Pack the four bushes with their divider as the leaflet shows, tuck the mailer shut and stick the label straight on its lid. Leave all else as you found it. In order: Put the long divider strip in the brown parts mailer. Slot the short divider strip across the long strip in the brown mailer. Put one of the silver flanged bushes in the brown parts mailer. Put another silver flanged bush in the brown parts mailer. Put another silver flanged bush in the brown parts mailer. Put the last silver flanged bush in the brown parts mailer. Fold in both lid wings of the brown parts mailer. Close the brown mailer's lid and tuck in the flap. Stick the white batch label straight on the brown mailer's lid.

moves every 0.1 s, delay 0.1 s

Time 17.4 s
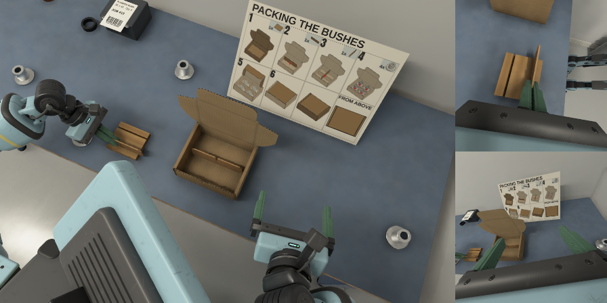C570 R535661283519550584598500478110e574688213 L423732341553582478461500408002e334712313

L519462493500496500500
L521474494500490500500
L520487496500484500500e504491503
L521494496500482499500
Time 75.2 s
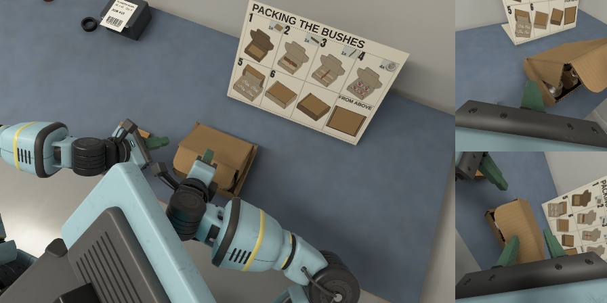C570 R489700315510569572542431559050e553680248 L463718338567564538541511409000e349685318

L507496519498518506500
L509496520498518506500
L511496520498518506500
L514497519498518506500
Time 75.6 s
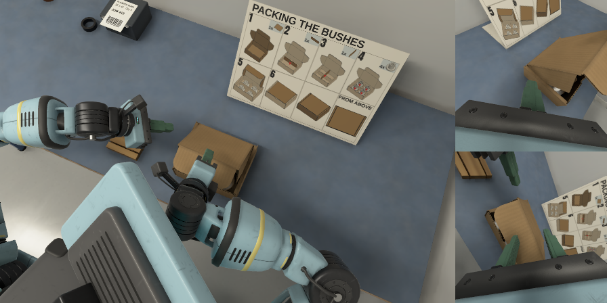C570 R489700315510569572542431559050e553680248 L467716347568571517514509402000e354686321

L516497518498518506500
L516498516498518506500
L518499514498518506500
L524500512499517506500
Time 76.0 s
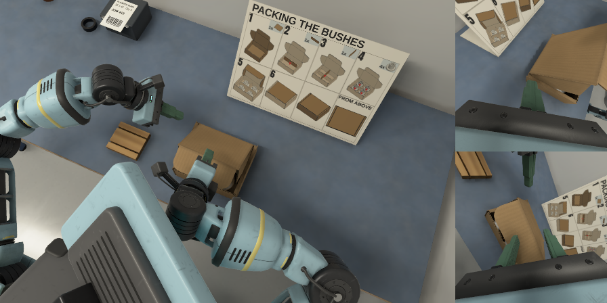C570 R489700315510569572542431559050e553680248 L474715354563577496486505401000e370688324

L530502512499515505500
L530502509499514505500
L528504506498513505500
L520503503499508503500
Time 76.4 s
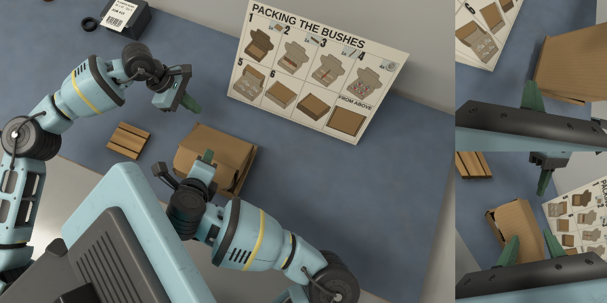C570 R489700315510569572542432559050e553680248 L486716357554582480464500407000e397689323

L509502502500503501500
hold
hold
hold
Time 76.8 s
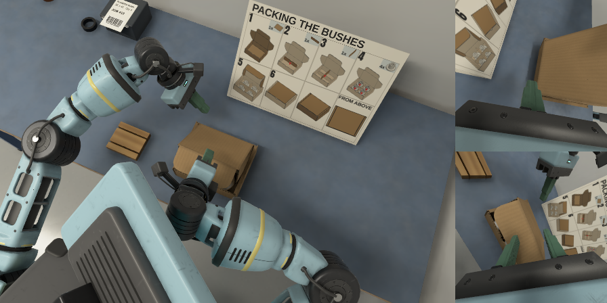C570 R489700315510569572542431559050e553680248 L489716357553582478461500408000e402689321

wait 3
L500501501
hold
hold
L501502500
L505510497
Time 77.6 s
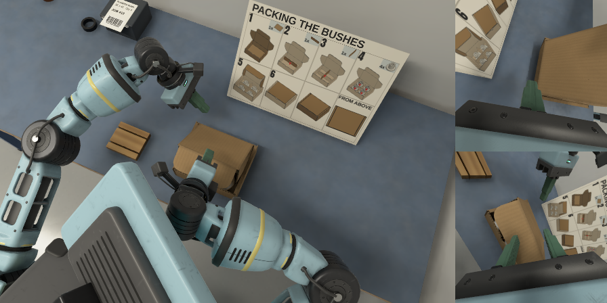C570 R489700315510569572542431559050e553680248 L489716357553582478462500408000e402689321

R500501502500500499505 L511519494500499500500
R499502501498500495500 L514525493
R497503500496500490500 L515526492
R496504500495501487497 L513524492
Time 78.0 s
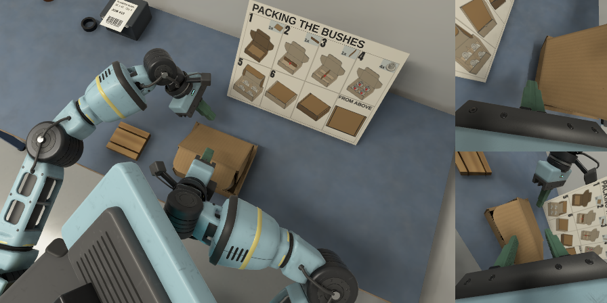C570 R488700315516570570537430562055e550678250 L494726354553582479462500407000e403694322

R496505499495501486500 L511521492500499500500
R497509499497500490500 L506516494
R498513499498500496500 L501511494
R500516500499500499500 L499505497
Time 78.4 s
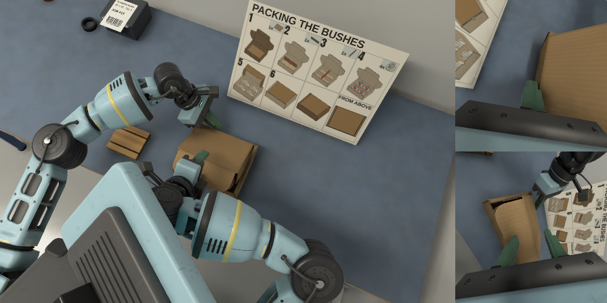C570 R487704314527571565527429565052e545675253 L497733351553582479463500407000e402697323

R501517502500500500488 L500502498
R502518505501500500500
R503518507501500500496e502506501
R502518506e502506501
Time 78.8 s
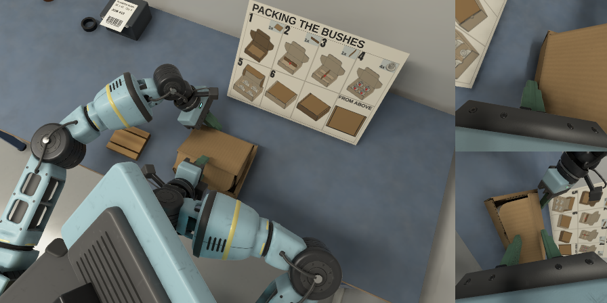C570 R487711315527571565527429565036e546678254 L497733351553582479463500407000e402697323

R502517504 Le500496500
R501512503
hold
hold
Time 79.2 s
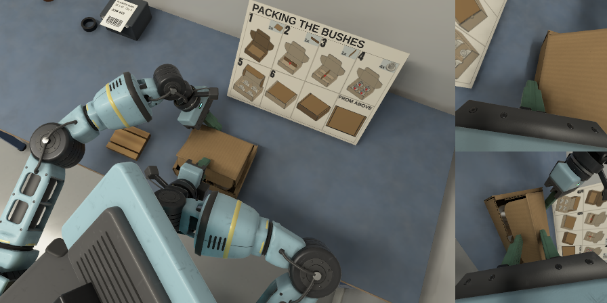C570 R488715316527571565526429565036e546681255 L497733351553582479463501407000e402696323

hold
hold
R501505502
R501510502
R501511502
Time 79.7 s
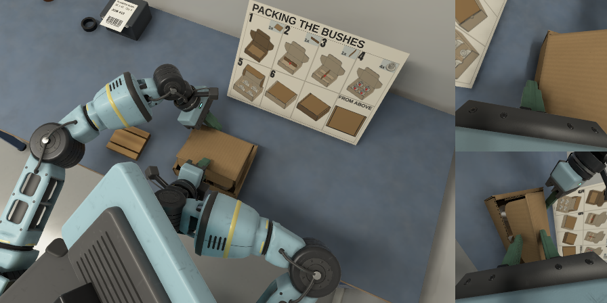C570 R488717316527571566526429565036e546682255 L497733351553582479463501407000e402696323

R500510501
R500510499
R499511498500500500497
R498508494500500500508
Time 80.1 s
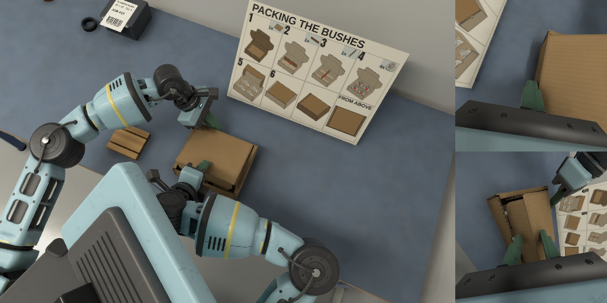C570 R487721315527570566526429565037e546684256 L497733351553582479463501407000e402696323

R497506491500500500514
R496512491500500501507 L500502499
R496519493
R497521495
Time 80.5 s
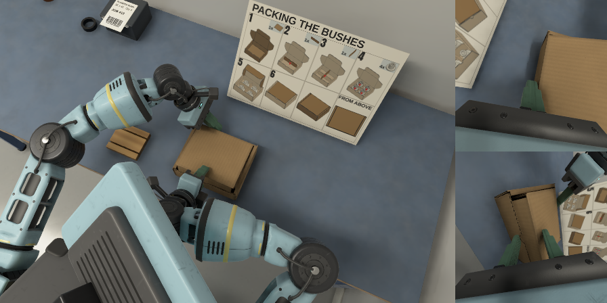C570 R486726312527570566527429565044e546686257 L497733351553582479463500407000e402696323

R499518497
R500515499
R500512500
R500507500
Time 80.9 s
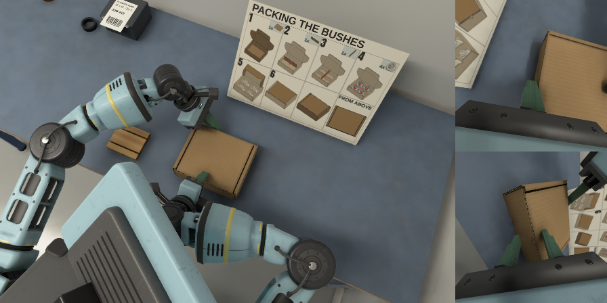C570 R486733311527570566527429565044e547690258 L497733351553582479463500407000e402696323

hold
R500503500499500500500
hold
R500501500 L500500500
R499490498 L496492504
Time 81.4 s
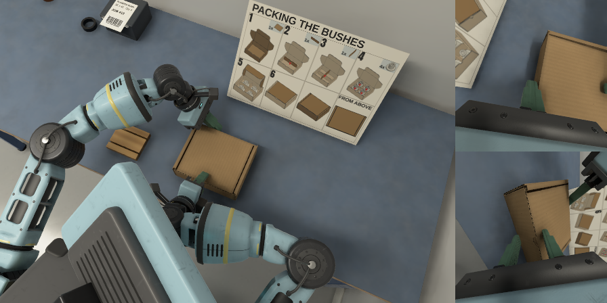C570 R486733311527570566526428565045e546690258 L497733351553582479463500407000e402696323

R498477496 L491481509
R500468496e501480493 L483467513
R504468496499501502460 L475462516501500500534
R508476499499502508460 L469472522507498501500
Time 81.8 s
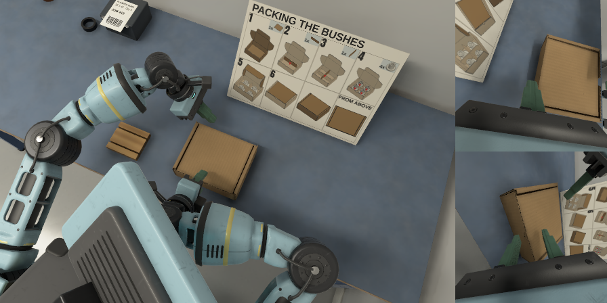C570 R486721309526571565528430565041e547683255 L490721356553582480463501407000e399690322

R512486502498504514460 L466485528513496501500
R516491504498505516500 L462494533516495501500
R519491505498505516500 L458497537517495502500
R519491505497505517500 L456498538518495502500
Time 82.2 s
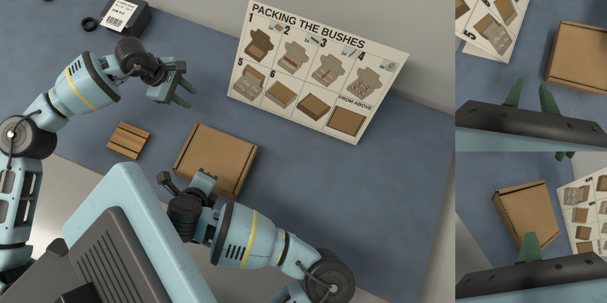C570 R493716310514578562547440565000e556686248 L473717370552585502469521407034e384686324

R519492505498505517500 L456497538518495502500
R519494505498504517500 L456498539518495502500e464494497
R520495505498504517500 L456498539518495502500e467497497
R520496505498505517500 L456499538518495502500e467502496
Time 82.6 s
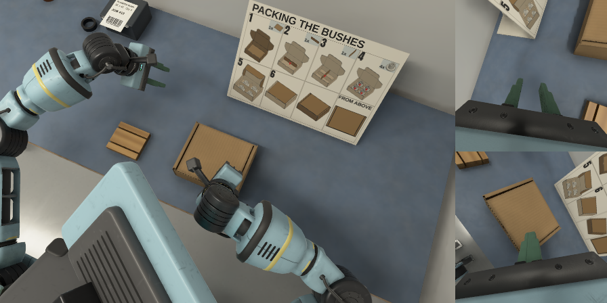C570 R501712313497581558565457563000e563692239 L453716387548583529475545414034e368685323

R520498505497505517500 L456500538518495502500e468505495
R521500506497505517500 L455500539518494502500e470504494
R521501506498505517500 L455501539518494501500
R521502506498505516500 L456502538518495501500
